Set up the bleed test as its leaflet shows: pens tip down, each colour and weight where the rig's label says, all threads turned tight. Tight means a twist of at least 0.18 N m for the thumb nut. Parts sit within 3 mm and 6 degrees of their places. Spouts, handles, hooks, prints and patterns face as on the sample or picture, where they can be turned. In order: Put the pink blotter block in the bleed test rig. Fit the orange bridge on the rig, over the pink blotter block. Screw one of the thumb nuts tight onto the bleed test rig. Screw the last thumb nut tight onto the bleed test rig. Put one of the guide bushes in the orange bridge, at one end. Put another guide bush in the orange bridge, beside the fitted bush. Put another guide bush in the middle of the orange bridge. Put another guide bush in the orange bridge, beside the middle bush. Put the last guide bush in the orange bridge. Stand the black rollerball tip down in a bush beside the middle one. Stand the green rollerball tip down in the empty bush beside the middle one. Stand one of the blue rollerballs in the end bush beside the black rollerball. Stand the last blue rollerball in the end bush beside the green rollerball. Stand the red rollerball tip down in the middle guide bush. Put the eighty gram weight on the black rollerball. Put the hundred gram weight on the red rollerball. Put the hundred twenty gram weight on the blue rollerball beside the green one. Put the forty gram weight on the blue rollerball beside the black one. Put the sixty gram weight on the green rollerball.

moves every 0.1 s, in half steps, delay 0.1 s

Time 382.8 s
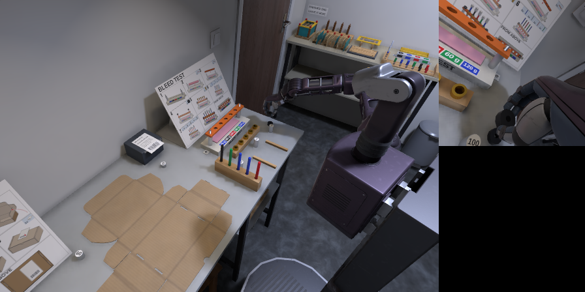C543 R562686512501600500433501575021t513521604i520555605m505555605r491535548l482535543e640624470

R396460531r500501499
R396460531
R403462528
R414466526
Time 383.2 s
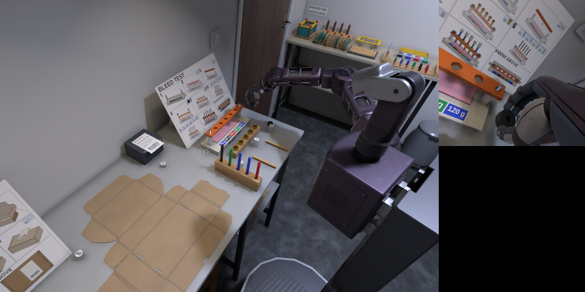C543 R541678519501600500433501575021t513521604i520555605m505555605r492536547l482535543e619622473

R437480519
R463502511
R485510503
R496508499
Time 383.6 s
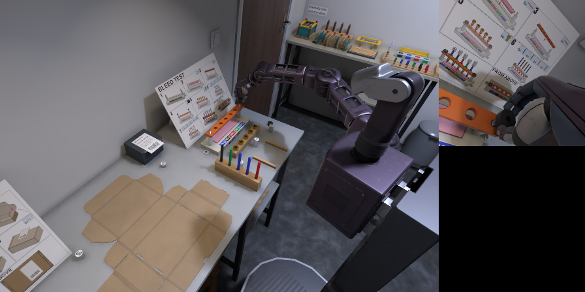C543 R529676523501600500433501575021t513521604i520555605m505555605r492536547l482535543e603623471

hold
hold
hold
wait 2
R501496496
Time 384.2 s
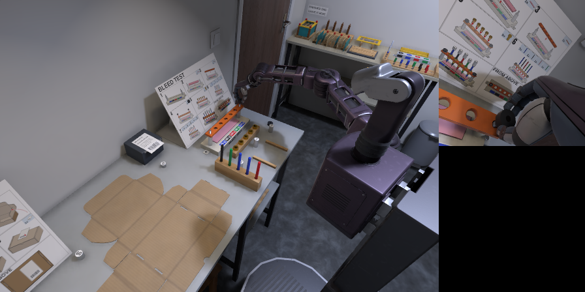C543 R529677523501600500433500575021t513521604i520555605m505555605r492536547l482535543e602624471

Rt500513497
hold
R500498498
hold
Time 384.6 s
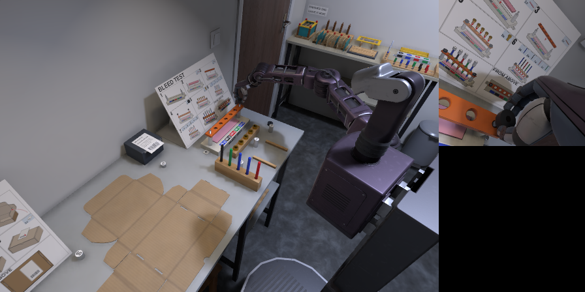C543 R529676523501600500433500575021t512521604i520554605m505555605r492536547l482535543e602623471

hold
R499506496
R499512496
R498516498
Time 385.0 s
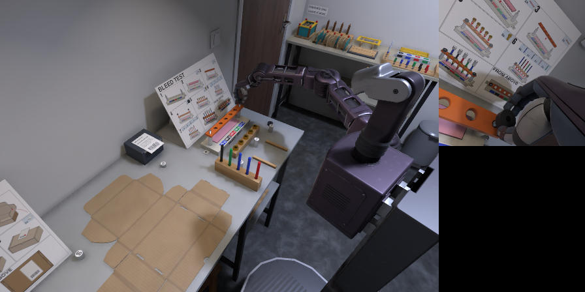C543 R529677523501600500433500575021t512521604i520554605m505555605r492536547l482535543e602624471

R498512498
hold
R501502496
hold
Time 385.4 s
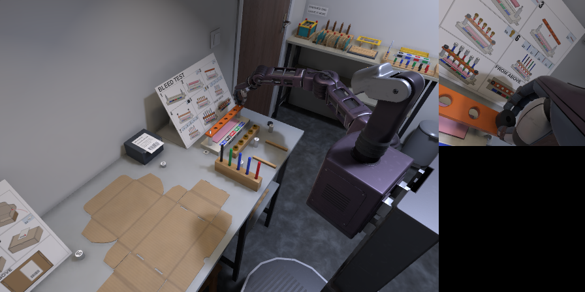C543 R529679523501600500433500575021t512521604i520554605m505555605r492536547l482535543e601625471

hold
hold
R501502496
R501506496
R500506498
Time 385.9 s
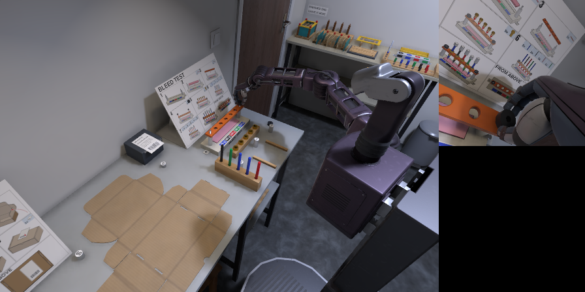C543 R529680523500600500433500575021t512521604i520554605m505555605r492536547l482535543e602625471

R500504498500506500500
R501502496500536500500
R501500496500568500500
R501498496500588500500e446480484
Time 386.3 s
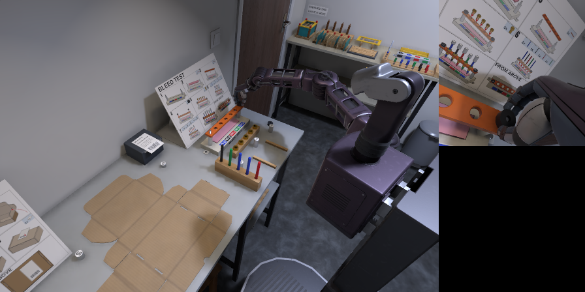C543 R529681523500600500440500580021t512522604i520555605m505555605r492536547l482535543e600625471

R501498496500592500500
R501498496502594500500
R501498496500588498500t502510498i499495499m500494498
R501498496500558498500t501503500i500498500m500498500
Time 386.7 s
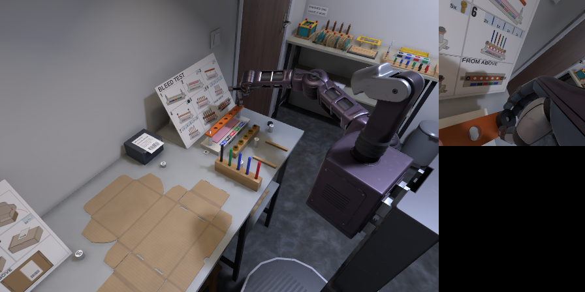C543 R529681523500600500498500600021t511522604i520555605m505556605r492536547l482535543e588623467

R499498496t500499500i500501500m500501500
R490500498t500498500i500502500m500502500
R482504499
R469504492
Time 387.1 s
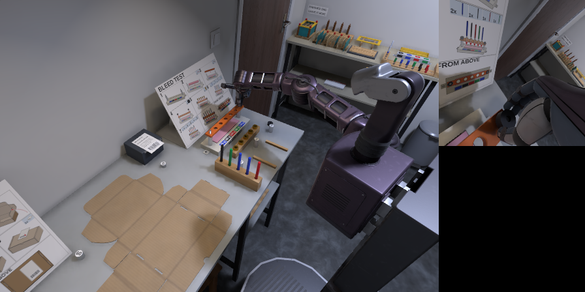C543 R528681523500600500523500597024t511520604i520556605m505558605r492536547l482535543e579626462

R470502484
R498500479502496500500m500498499
R536498480502494502500m500496499
R562496483500494502500
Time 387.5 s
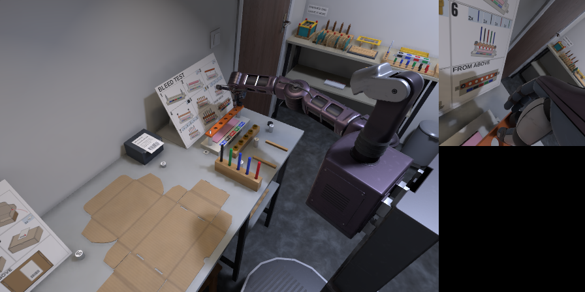C543 R524682522500600500522500597028t511520604i520557605m505563606r492536547l482535543e575628460

R566498484498494500500m498489498
R546498503498494500500i498493499m499490497
R519496528500492500500i498491498m500498499
R481500533500492500500i499498499m500502500r500499502l500499502
